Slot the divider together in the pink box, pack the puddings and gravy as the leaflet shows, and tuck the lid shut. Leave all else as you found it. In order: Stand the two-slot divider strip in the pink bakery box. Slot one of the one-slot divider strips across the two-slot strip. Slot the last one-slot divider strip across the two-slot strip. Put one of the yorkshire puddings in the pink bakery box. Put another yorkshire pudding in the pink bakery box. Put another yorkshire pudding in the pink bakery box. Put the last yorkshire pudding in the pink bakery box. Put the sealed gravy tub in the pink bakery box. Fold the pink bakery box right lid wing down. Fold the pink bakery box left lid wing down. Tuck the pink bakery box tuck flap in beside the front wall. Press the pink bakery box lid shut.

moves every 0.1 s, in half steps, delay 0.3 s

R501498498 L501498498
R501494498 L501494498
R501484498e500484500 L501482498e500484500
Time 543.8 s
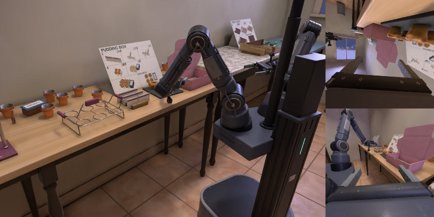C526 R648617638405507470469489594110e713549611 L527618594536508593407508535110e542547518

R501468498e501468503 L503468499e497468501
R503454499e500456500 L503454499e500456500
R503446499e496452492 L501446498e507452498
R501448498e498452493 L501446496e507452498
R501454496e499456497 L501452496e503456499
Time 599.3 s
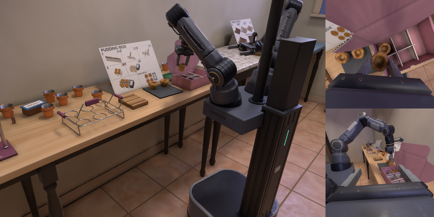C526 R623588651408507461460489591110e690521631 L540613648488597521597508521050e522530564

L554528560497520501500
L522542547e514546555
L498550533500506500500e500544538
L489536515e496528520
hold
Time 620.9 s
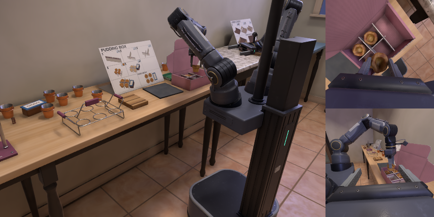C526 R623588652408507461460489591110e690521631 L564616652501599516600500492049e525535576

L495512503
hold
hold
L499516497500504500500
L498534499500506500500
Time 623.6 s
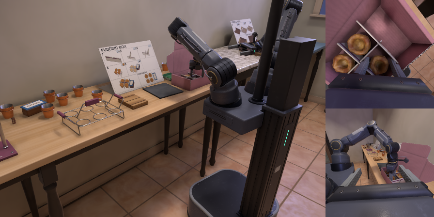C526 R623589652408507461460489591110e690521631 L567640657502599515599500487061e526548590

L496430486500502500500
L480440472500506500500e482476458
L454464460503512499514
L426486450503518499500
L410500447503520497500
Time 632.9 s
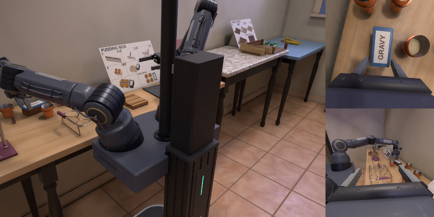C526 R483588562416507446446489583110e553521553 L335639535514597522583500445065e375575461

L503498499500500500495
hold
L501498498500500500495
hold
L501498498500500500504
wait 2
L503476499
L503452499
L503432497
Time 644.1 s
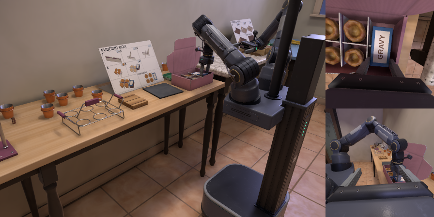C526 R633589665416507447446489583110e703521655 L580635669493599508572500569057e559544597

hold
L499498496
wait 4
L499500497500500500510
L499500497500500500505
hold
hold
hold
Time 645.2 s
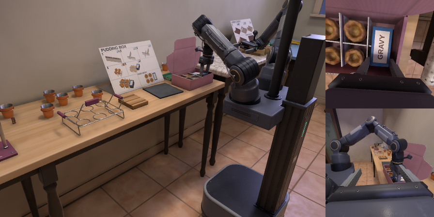C526 R633588665416507447446489583110e703521655 L580635669492599508572500569059e559544597

hold
L501496496
L500476494
L501448492e495484484
L507422485500502500500e498470474
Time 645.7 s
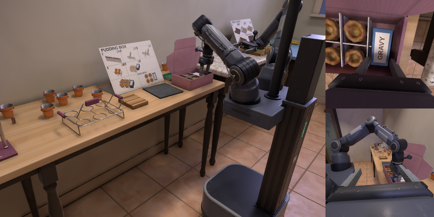C526 R633589665416507447446489583110e703521655 L580635669493599508572500569061e559545597

L511410478500502500495
L500420475500510500500
L481438473500522500495
L461456471498530499500
L450466471500536500495
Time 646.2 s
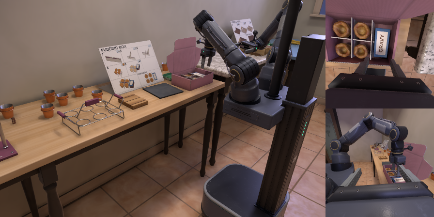C526 R633589665416507446446489583110e703521656 L582619666493599508573500568061e559538592

L442470473500538500500
L444470473501538498495
L444470473501538498500e467506458
L444470471500538500495e471506461
L442472471499540502500
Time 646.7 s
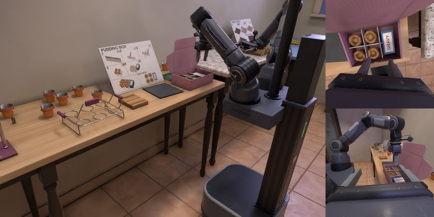C526 R633589665416507446446489583110e703521656 L570608659495599510590500543046e554533581

L444470471500540500495
L445472474500538500500
L444472473500538500496
L445470474500538500500
L446470472500538500500
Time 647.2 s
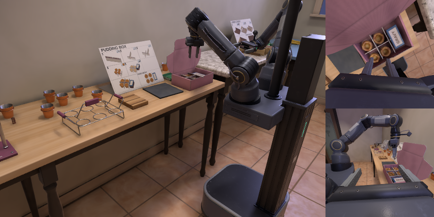C526 R633588665416507447446489583110e703521655 L556601652500599511600499510036e546534570

L444470471500540500500
L444472473500538500500e481514481
L443472481502538501500e482518490
L442476490502540501500e485520501
L444476498500540500500e488524517
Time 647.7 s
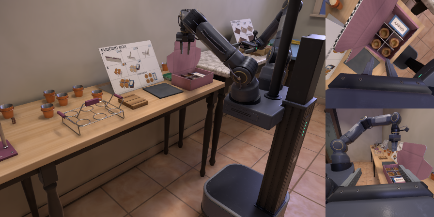C526 R633588665416507447446489583110e703521656 L541593646503599510597499475032e542535562

L444478509500538500500
L443480519499538502500
L444482524499538502500
L457502522502530501500
L474524515502520501500
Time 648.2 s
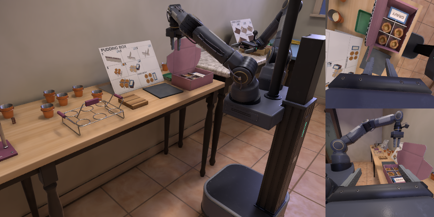C526 R633588665416507447446489583110e703521655 L526587645507599509582499443032e539541564

L487524506499510502500
L496510501499504502500
hold
hold
L501498498
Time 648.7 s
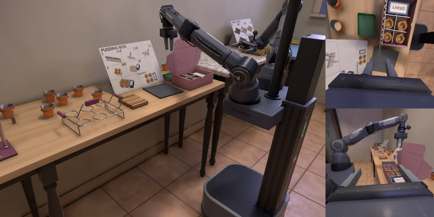C526 R633588665416507447446489583110e703521655 L517590650508599507569499428032e538547573

R501500498502498501500
R499502496510492503500
R496504492519480506500
R493506489530470510500
R491510489544458514500
R490516492553448519500
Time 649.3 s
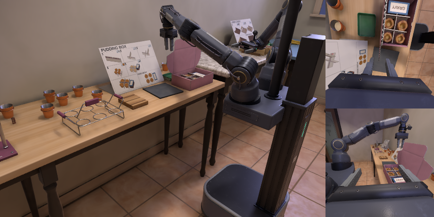C526 R633589665417508445444486582110e703521656 L517590650508599507569500428032e538547573

R487520500559440526500
R484522510565432532500
R478524522572424538500
R467522538574418543500
R454518552573414547500
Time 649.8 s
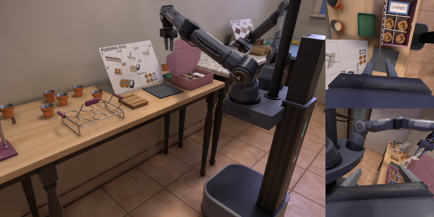C526 R630592664442524422424450541110e699525663 L517590650508599507569500428032e538547573

R437512564572412549500
R425504570569414548500e431534536
R413492573565418545500e429534531
R407482573562422541500e425530524
R402472569557426538500e421528516
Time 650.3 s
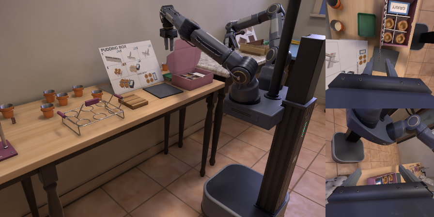C526 R620598675485563424455427448110e686532674 L517590650508599507569500428032e538547573

R402468563553432532500e420528512
R409464552546442528500e425524505
R416462546541448522500e427522497
R429466536534458518500e434520495
R441470527529464514500e443516494
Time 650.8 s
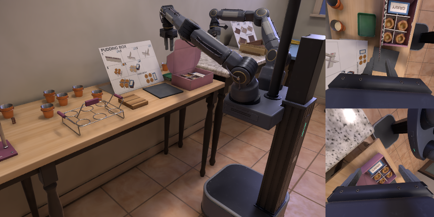C526 R596593694498592462530464412110e666540679 L517590650508599507569500428032e538547573

R455476521522472509500e454514493
R468484515517482506500e464510495
R480490508511488504500e474508496
R491494503
R498496499502498501500
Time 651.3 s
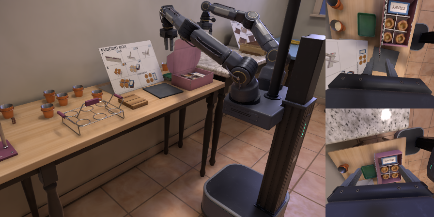C526 R577585703493599488565495424110e651544678 L517590650508599507569500428032e538547573

hold
hold
hold
hold
R503498497
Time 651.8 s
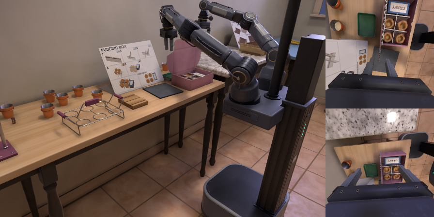C526 R574584705493599493569500428110e648545677 L517590650508599507569499428032e538547573

R506498496
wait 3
R501504498500500500460 L503502499500500500493
R501510498500500500460 L503504499
R501516498500500500460 L502506501
R501520498500500500460 L502508501
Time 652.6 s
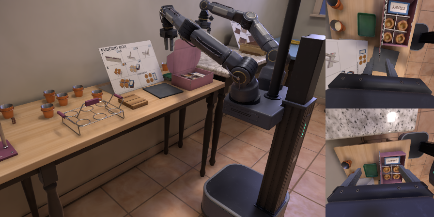C526 R575583705492599493569500428110e649545677 L517590650508599507569499428032e538547573

R501524498500500500460 L504510501
R501526498498500499460 L504510499499500497500
R499524497498500499461 L502510501
R498524499 L502510501
R499526497 L504514501
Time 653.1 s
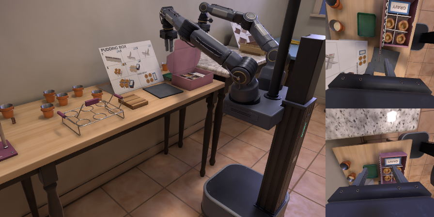C526 R574588705493599492569500428065e649546678 L517592650508599507569499428025e538548573

R501530498 L504520499
R499534496 L504530501
R499538496 L506536502
R501526496 L504524499
L503508497
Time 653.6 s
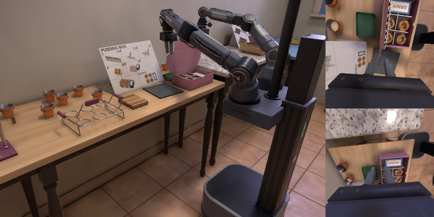C526 R574595705493599492569499428026e650548680 L518596651509599506569498428025e537549574

hold
R501496496500500500474 L503498499500500500475
R501498498
hold
hold
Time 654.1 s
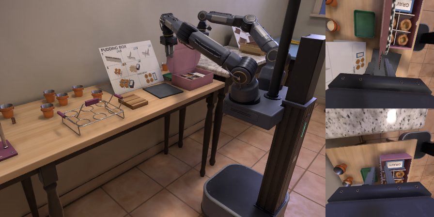C526 R573601704493599492569499428026e651549681 L518601651509599506569498428025e536550573

hold
hold
hold
hold
hold
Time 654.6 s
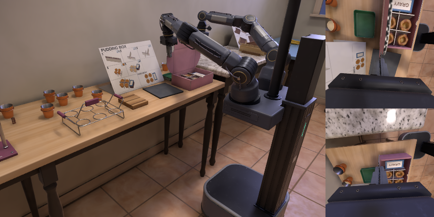C526 R573601704494599491569498428002e651550681 L518601651509599506569498428002e536551573

hold
R500498500 L503498499
hold
R500498500
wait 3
R504498495502516501507 L508498496500484500507
R508498490502530501500e512496502 L511496493500468500500e495494490
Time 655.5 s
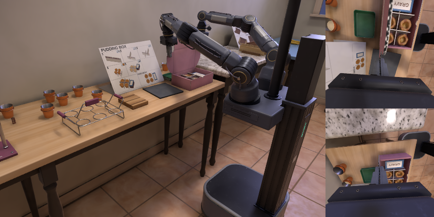C526 R573601704494599491569498428002e650550681 L518601651509599506569498428002e536551573

R509498486502538501500 L515496492500462500500e496494486
R507498485501540498500 L515498492498462499500
R505498485501540498500 L515498494498462499500
R505498485500540500500 L515498494500460500500
R506498483502538501500 L516498495500460500500
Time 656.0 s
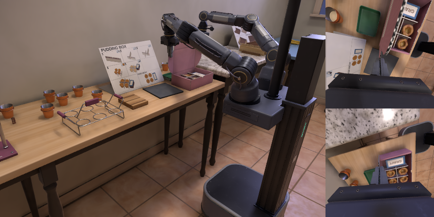C526 R575601703492599494553499415002e653548681 L520601650507599508583498444002e536549570

R506498481501538503500 L519498494501460503500
R507500479503540503500 L520498492503460503500
R505500478503540505500 L521498492503460503500
R505500478503538505500 L521500494506460502500
R505502478504538506500e517484493 L521500494505462504500e507484484
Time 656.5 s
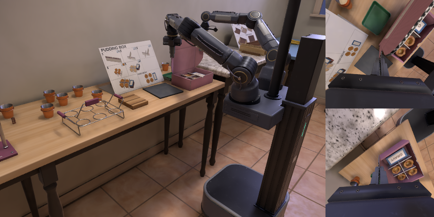C526 R576601700490599498520500402002e657543680 L523601649502599510597500476002e537544566

R506502477504538508500 L521500494507462504500
R504502476504538508500 L521502494508462502500
R503502478503538509500 L521502494508462502500
R503504478503536509500 L520502496510462503500
R504504476505536512500 L523504495511462504500
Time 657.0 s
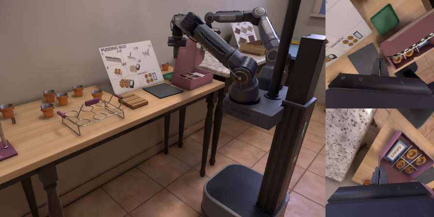C526 R577601695485599506485504401002e663538677 L528601647494599515599504511002e539538561

R504506476505536512500 L523504495513464504500
R504506476506536515500 L523506495513464504500
R504508476505534516500 L523506495515464505500
R504510474507532517500 L523508493517466506500e517480487
R507512473508532520500 L523510493521468507500
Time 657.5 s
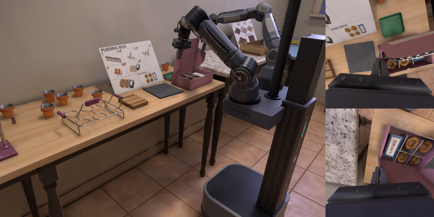C526 R578602690480597517452505412002e666531672 L533603646485597521590505544002e544532557

R509516473512528523500 L523514488522474509500
R512520475515522524500e515478473 L523518487525480514500
R517526474519514525500e513478473 L523524480527486519500
R519530475521508526500e507480473 L524528478527490521500
R521532475523504526500e496484480 L522530478527494521500
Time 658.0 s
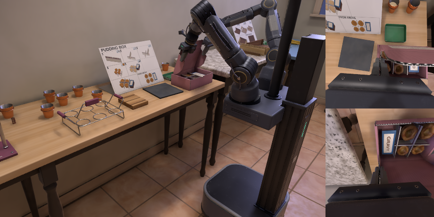C526 R580606684468588534428501431002e671522663 L539606644468588534573500568002e552523552

R523536476525502525500e487498496 L520534477526498523500
R522538478527500526500e475514517 L518536478527500526500
R518538483527500526507 L516536482527500526507
R515540486527500526500 L513538485529500526500
R511538487525500525500 L513534487528500524500
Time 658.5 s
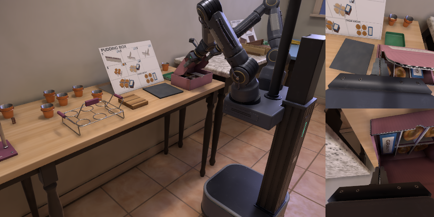C526 R585613679452570552426499433003e671519659 L544613639450571551571499571002e557520552

R506522489513500517500 L509520492517500512500
L505506497507500504500
hold
hold
hold
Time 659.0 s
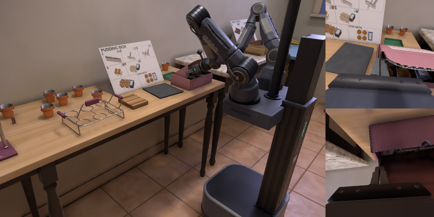C526 R587621675439548563427497432003e659531670 L547621636440549563571497570002e547531565

hold
R500500500501500498490 L502498501500500500520
hold
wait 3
R500500500500502500500
L511488487
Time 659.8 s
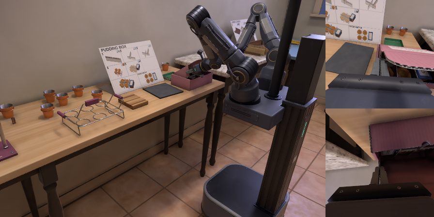C526 R588621675440548563427497432002e659531670 L547621636439549563571497570009e547532566

L533472464
L547458454497504501500
L545456458493510502500
L535460469486516504500
L525462481479522506500
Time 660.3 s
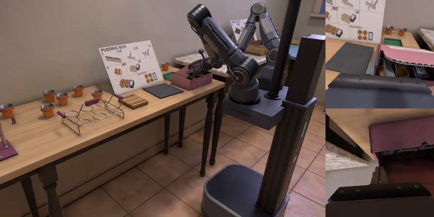C526 R588621675440548563426497432002e658531670 L550619633439549563571497570022e549529564

L521462488474526508540
L520462490474528508540
L522462490475528506540
R503498499500500500500 L520462490475528506540
L520462490475528506540
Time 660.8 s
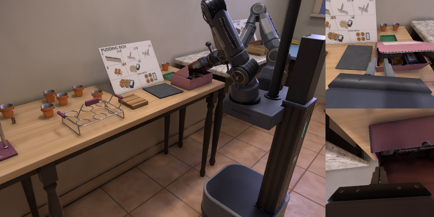C526 R588621675440548564426497432002e658531670 L558609626447555564581510558022e562516547

L520464490477528507540
L521466494476528509540
L520470498474528508540
L520474502474530508539
L521478507475530506500
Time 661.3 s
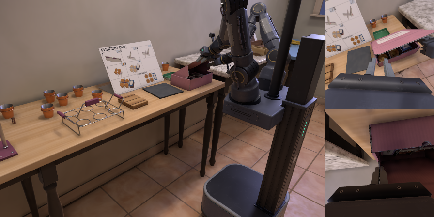C526 R588621675440548563427498432002e659531670 L563599623459567562591525532022e578509528

L520482511475528506500
L520488515474528508500
L519492519474530508500
L520494523474530508500
L519496527475528506500
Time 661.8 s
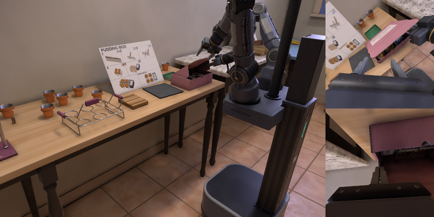C526 R588621675440549563427498432002e659531670 L568593625469577556593536502065e582509524

L519500532475528506500
L516502535474528508500
L516502535476528509500
L516502535477528507500
L517502533477528507500
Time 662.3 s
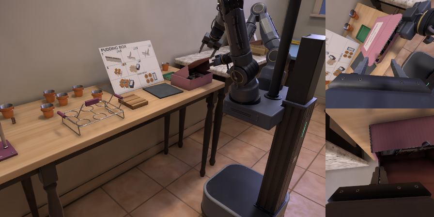C526 R588621675440549563427498432002e659531670 L572591632477587543587539470065e573510535

R500500500 L515504532477526507500
L515504532479524508500
L510516527481520506500
L505536516490512505500
R500500500500500500520 L502538507
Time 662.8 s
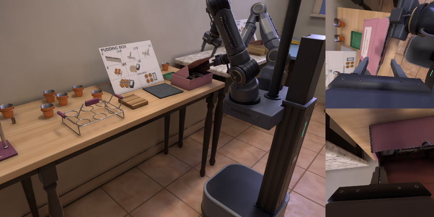C526 R588621675440549563427498432002e659531670 L576592641480594529573534441065e565515553

L500520500500502500500
hold
L501498498500500500500
hold
hold
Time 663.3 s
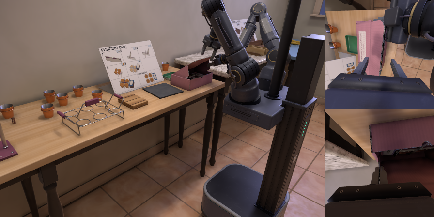C526 R588621675440549563427498432004e659531670 L577599645479595522566531431065e563518563

R513488485
R535470463
R547462459497498497500
R544466474495492490500
R534474500491486482500
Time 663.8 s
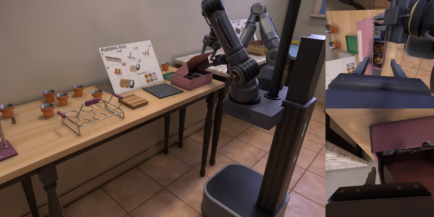C526 R588621675440549563427498432022e659530670 L577599645479595522566531431065e563518563

R525482521487482477500
R521486532483480474508
R520488536482478471500
R517486531483478474500 L501500496e493504502
R510486522487482481500 L504502495
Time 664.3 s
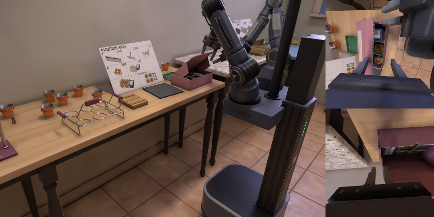C526 R598613671441559555433501426022e678517657 L577599645479595522566531431065e563518563

R507490517490486486500 L504504493
R507492517492488487500 L504504493
R508492520492488487500 L507506492
R506492521492484485500 L511510487
R505494523491480482500 L514512483
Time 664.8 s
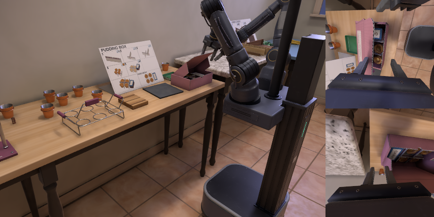C526 R601611679447576537446503416030e688512645 L578599645479595522566531431065e562519563

R499494523490476484500 L514514483
R492494525490472484500 L516518482
R483494526492468485500 L517520480
R477496526494466487500 L517520480
R469498524494466492500 L516520482
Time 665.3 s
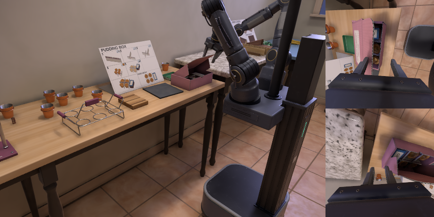C526 R602609686453585523459502409030e691514650 L580602642479595522566531431065e563518563

R463500524497464495500 L514522483
R454502525499462497500 L514524483
R448504523500462500500 L513524485
R447506521501462503500 L513524485
R445506520501462503500 L511526485
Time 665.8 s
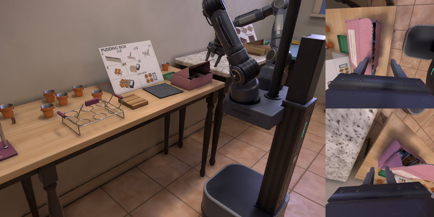C526 R595608693458590504489500401030e687523664 L584608638479595522566531431065e564518563

R445506520501462503500 L511526487
R445506520501462503500 L510528489
R443506519499462504500 L510528489
R443508513499462502500 L508528490
R439514501501466503500 L508528490
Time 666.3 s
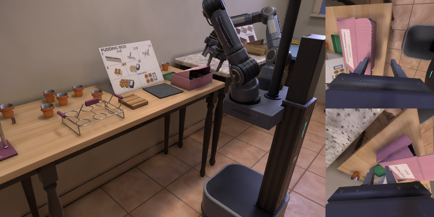C526 R582610699458590489523499403030e677537678 L587614635479595522566531431065e564518565

R434518489501470503500 L508528490
R428526475501474503500 L508528490
R426532463502478501500 L504528493
R421536451500480500500 L504524493
R419538444500484500500 L504518493
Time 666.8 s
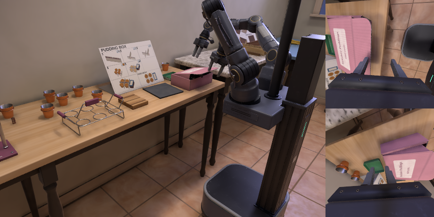C526 R566613701462589476553500415030e660552685 L589622633479595522566531431065e564519569

R426544444500486500500 L502510494
R440546451502490501500 L501504496
R457552459
R474554470501498503500
R489538484
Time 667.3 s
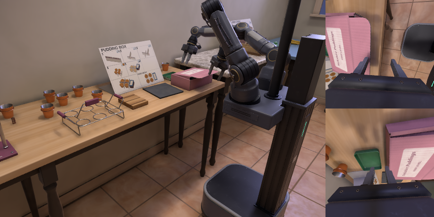C526 R546623690467589469567499426030e639563682 L590628632479595522566531431065e565521573

R498514493
hold
hold
R506498496e503506503 L503506499e491510508
R509498490e508504507 L503514499498500499500e491512514
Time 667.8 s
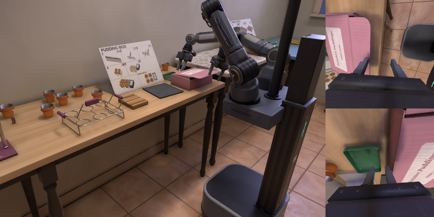C526 R539634683467589469570500428030e633569680 L590628632479595522566531431065e565521573

R512498489 L503520497e493512516
R512498489500500500500 L501520498499500497500
R507498492 L501526498497500495500
R504500495 L497532501494500494500
L494534504492498493500
